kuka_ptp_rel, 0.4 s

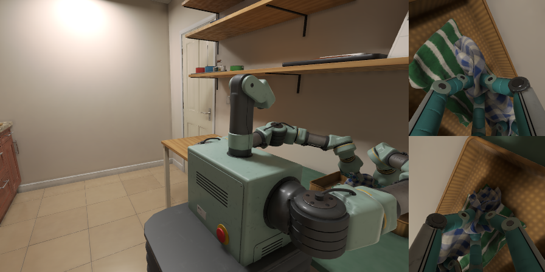R joints 96 18 -100 67 -136 69 40, 767 -117 122, 67 0 -74, -74 0 -67, 7, tips 0 -11 145, 2 6 144, -16 7 143. L joints 99 5 -107 57 -130 67 46, 768 22 123, 67 0 -74, 74 0 67, 6, tips 0 11 143, 4 -6 144, -14 -4 142. Torso joints 261. Base. Camera -329 -415 546, 50 84 -24, 86 -51 1

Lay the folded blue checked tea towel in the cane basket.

R: PTP_REL {A1 -0.31, A2 0.25, A3 -0.43, A4 0.70, A5 4.94, A6 4.08, A7 -3.85}
R: GRIP(9.3)
L: PTP_REL {A1 -0.64, A2 0.18, A3 0.39, A4 0.32, A5 5.31, A6 4.26, A7 -4.86}
